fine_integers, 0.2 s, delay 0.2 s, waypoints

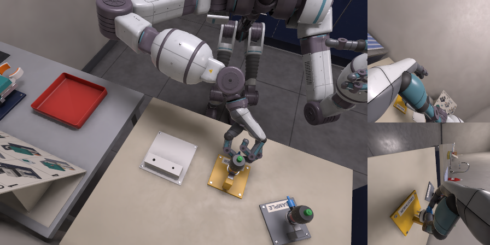R 814 -87 86, 73 -25 -63, 25 96 -10, 7, tips 25 38 133, 27 74 135, 9 56 78. L 629 113 362, 8 -100 -5, -99 -8 -6, 119, tips 21 13 152, 30 -130 154, 6 -130 154. Camera 1098 -239 744, -52 -5 -85, -12 99 2
81411,-8726,8636,2288,22523,-2490,656,2523,3819,13276,2697,7394,13494,877,5637,7827,62901,11298,36190,12796,-12572,12882,11900,2136,1349,15194,2994,-12956,15361,579,-13007,15449

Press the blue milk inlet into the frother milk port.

81214,-8755,8836,2189,22528,-2443,1951,2420,2841,13470,2495,8484,13467,877,5537,8427,62902,11275,36185,12794,-12579,12879,11900,2134,1349,15194,2994,-12955,15362,579,-13006,15449
